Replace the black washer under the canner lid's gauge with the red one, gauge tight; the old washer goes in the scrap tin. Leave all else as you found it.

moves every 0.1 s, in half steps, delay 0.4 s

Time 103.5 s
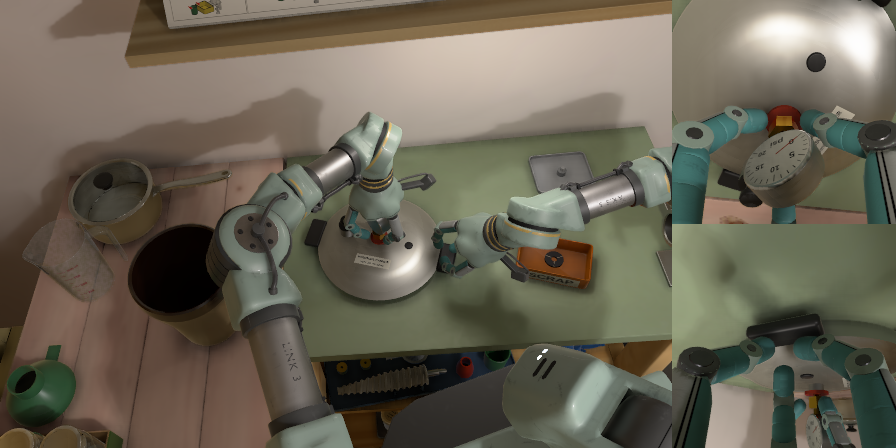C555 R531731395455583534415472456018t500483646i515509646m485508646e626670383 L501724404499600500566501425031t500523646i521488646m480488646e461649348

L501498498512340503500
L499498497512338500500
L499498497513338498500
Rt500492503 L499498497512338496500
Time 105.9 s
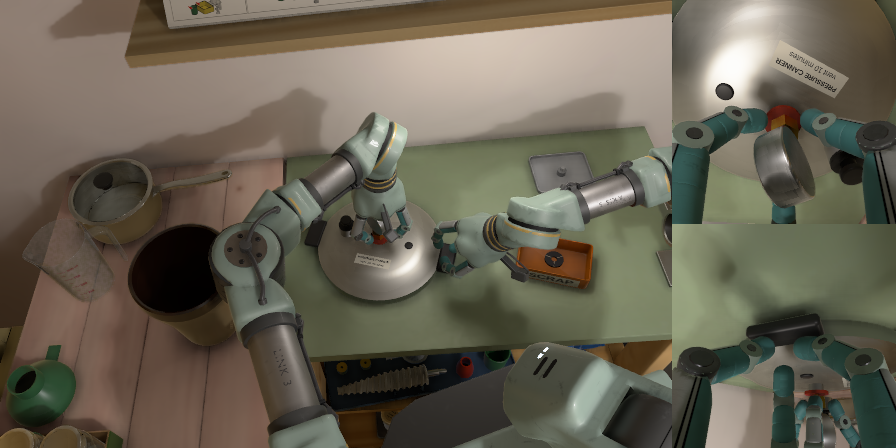C555 R531731395455583534415472456018t500483646i515509646m485508646e626669383 L501724404498600500437499423031t500523647i521488646m480488646e458661349

Lt500494499i496502500m504502500
hold
Lt500495500m504502500
Lt500496500i496502500m504503500
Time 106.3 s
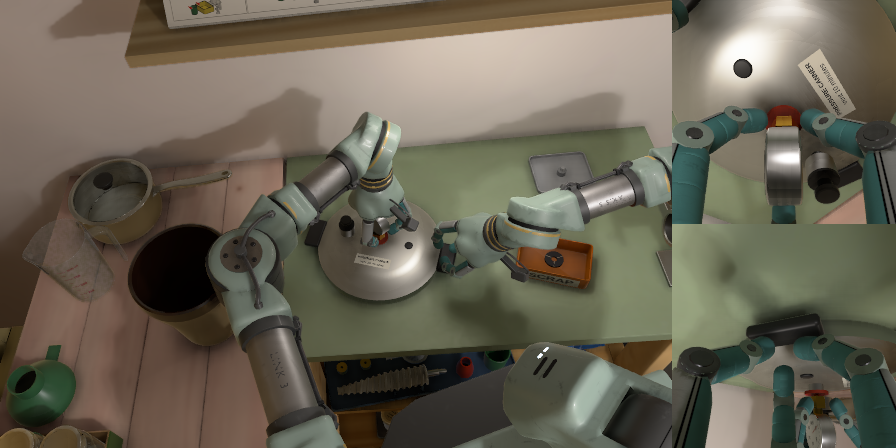C555 R531731395455583534415472456018t500483646i515509646m485508646e626669383 L501724404500600500461500408031t500523647i521488646m480488646e457662349

Lt500496500i496502500m504503500
Lt500501500m504503500
Lt500498499i499501499m502501499
Lt500486493i483510490m517510490
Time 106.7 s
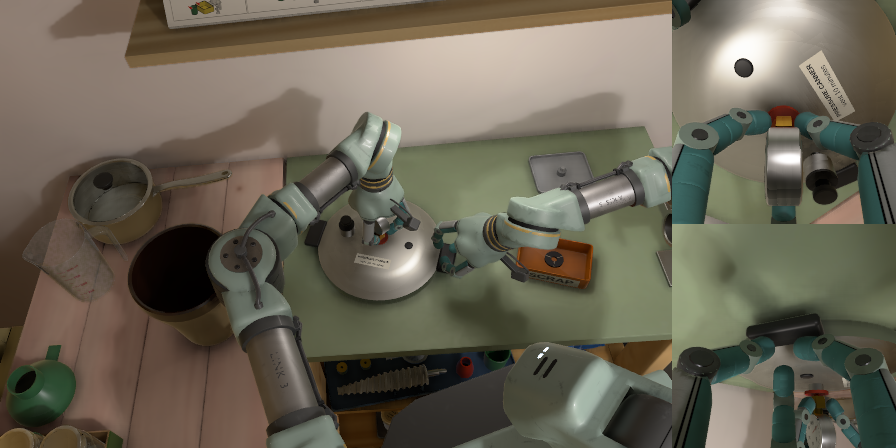C555 R531731395455583534415472456018t500483646i515509646m485508646e626669383 L501724404500600500463500407022t500518646i517490646m483490646e457662349

Lt500474485i471517478m530517477
Lt500469479i464520469m536521468
Lt500470480i466519470m535520469
Lt500476486i472516479m529517478
L501496498500504500500t500479488i475515482m526516481
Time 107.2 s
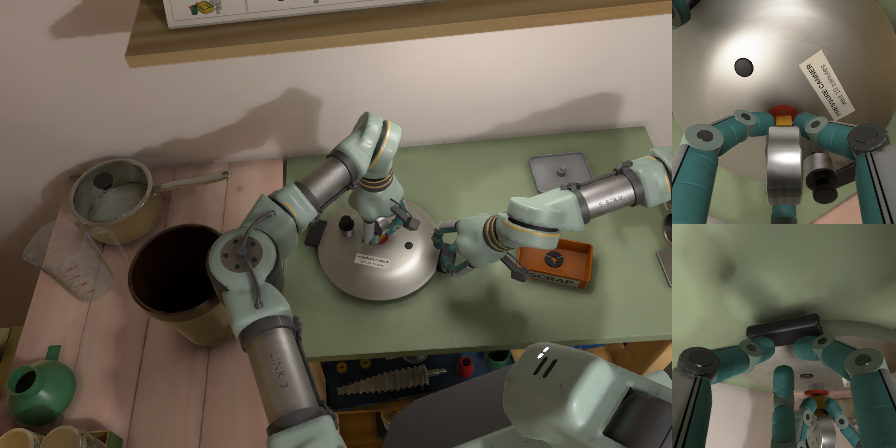C555 R531731395455583534415472456018t500483646i515509646m485508646e626669383 L501724404500600500463500407017t500516646i514492646m486491647e457662349

L501496498500518500500
L501496498500540500500
L499496497500580500500
L499498497500614500500
L499498497500640500500
L498498499500654500500
